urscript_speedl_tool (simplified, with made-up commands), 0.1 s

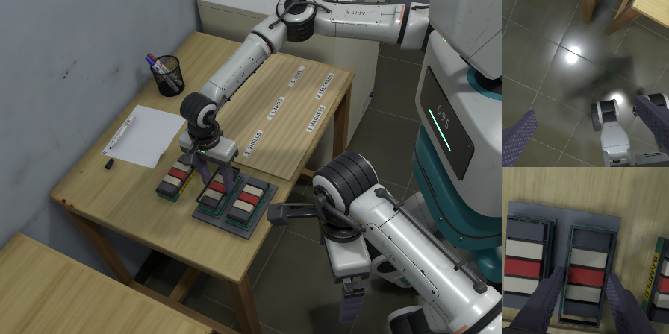R -183 968 711, 0 100 0, -89 0 46, 55. L 64 736 340, 0 100 0, -13 0 99, 128. Base. Camera 1036, -8 79 61, 99 10 0

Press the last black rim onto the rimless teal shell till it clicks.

right: speedl(in_tool([0.000, -0.001, 0.032, 0.00, 0.00, 0.00]), a=5)
right: rq_move(158)
left: speedl(in_tool([0.000, 0.000, 0.000, 0.00, 0.00, 0.00]), a=5)
left: rq_move(0)
set_base([0.000, 0.000, 0.00])
